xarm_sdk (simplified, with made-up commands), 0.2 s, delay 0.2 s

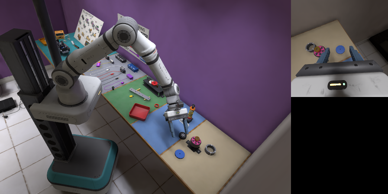R 679 -132 123, 32 -69 -65, -90 -43 1, 65. Base. Camera 527 -692 853, -5 74 -67, 99 13 7
arm.set_servo_cartesian([678.7, -132.1, 122.7, 179.5, -49.4, -64.4])
arm.set_gripper_position(499)
base.move(0.0, 0.0, 0.0)

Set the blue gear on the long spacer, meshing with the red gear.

arm.set_servo_cartesian([680.1, -135.6, 67.4, 180.3, -50.1, -65.5])
base.move(0.1, 0.0, 0.0)
